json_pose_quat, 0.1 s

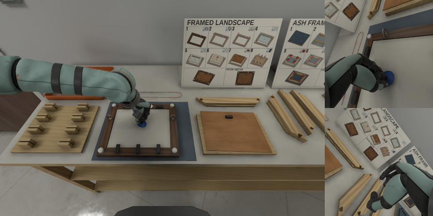R 443 -501 1041, 0 0 -100, 100 9 0, 22, tips 13 15 91, 13 63 91, 6 36 62. L 461 81 887, -24 19 -95, -75 59 30, 7, tips 13 -27 105, 18 -48 105, 3 -45 103. Base. Head 0 41. Camera 159 -2 1330, 63 0 -77, 0 -100 0
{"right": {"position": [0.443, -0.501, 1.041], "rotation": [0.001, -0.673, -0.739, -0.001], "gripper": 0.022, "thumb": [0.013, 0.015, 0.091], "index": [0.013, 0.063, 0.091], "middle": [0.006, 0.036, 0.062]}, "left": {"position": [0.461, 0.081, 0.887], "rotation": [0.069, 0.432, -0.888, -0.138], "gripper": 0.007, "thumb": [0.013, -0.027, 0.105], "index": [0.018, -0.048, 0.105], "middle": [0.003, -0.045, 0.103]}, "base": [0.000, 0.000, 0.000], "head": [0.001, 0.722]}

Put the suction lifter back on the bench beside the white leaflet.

{"left": {"position": [0.466, 0.078, 0.889], "rotation": [0.110, 0.424, -0.869, -0.230], "gripper": 0.000, "thumb": [0.014, -0.042, 0.100], "index": [0.017, -0.039, 0.101], "middle": [0.003, -0.046, 0.104]}}
